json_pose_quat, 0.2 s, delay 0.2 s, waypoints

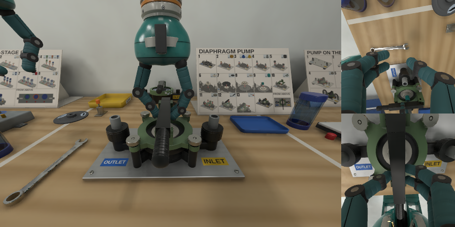R 413 12 122, -2 -1 -100, 2 -100 1, 18, tips 0 -17 145, 12 17 146, -12 17 146. L 431 297 207, 1 -1 -100, 98 -19 1, 28, tips 0 23 145, 12 -23 147, -12 -23 147. Base. Head 0 25. Camera 200 0 215, 91 0 -42, 0 -100 0
{"right": {"position": [0.413, 0.012, 0.122], "rotation": [0.004, 1.000, 0.008, -0.009], "gripper": 0.018, "thumb": [0.000, -0.017, 0.145], "index": [0.012, 0.017, 0.146], "middle": [-0.012, 0.017, 0.146]}, "left": {"position": [0.431, 0.297, 0.207], "rotation": [0.005, 0.773, 0.635, -0.001], "gripper": 0.028, "thumb": [0.000, 0.023, 0.145], "index": [0.012, -0.023, 0.147], "middle": [-0.012, -0.023, 0.147]}, "base": [0.000, 0.000, 0.000], "head": [0.000, 0.438]}

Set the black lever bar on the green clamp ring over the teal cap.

{"right": {"position": [0.413, 0.012, 0.113], "rotation": [0.002, 1.000, 0.002, -0.004], "gripper": 0.003, "thumb": [0.000, -0.003, 0.139], "index": [0.012, 0.005, 0.141], "middle": [-0.012, 0.006, 0.142]}, "left": {"gripper": 0.030, "thumb": [0.000, 0.022, 0.145], "index": [0.012, -0.023, 0.146], "middle": [-0.012, -0.022, 0.147]}, "base": [0.000, 0.001, 0.000], "head": [0.002, 0.437]}
